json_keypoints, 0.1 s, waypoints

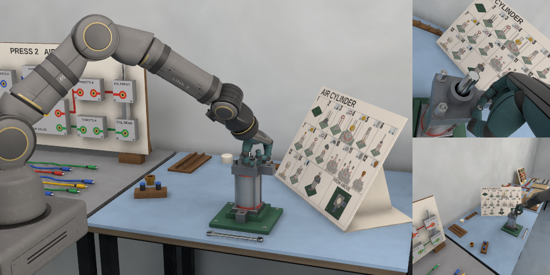R 476 -385 947, 12 13 -98, 77 -64 1, 0, tips 15 28 91, 16 46 93, 6 36 56. Base. Camera -849 -770 1414, 90 35 -27, 35 -94 -2
{"arm": {"points": [461.5, -401.1, 1065.0, 467.8, -378.7, 946.9, 483.4, -391.7, 947.0], "thumb": [15.4, 28.3, 90.8], "index": [15.6, 46.0, 92.5], "middle": [5.5, 36.4, 55.7]}, "base": [0.0, 0.0, 0.000]}

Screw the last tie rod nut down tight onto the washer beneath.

{"arm": {"points": [460.7, -398.0, 1064.6, 469.5, -376.8, 946.3, 482.7, -392.6, 946.3], "thumb": [18.3, 52.9, 72.7], "index": [21.6, 23.0, 70.5], "middle": [5.5, 36.4, 53.8]}, "base": [0.0, 0.9, 0.000]}
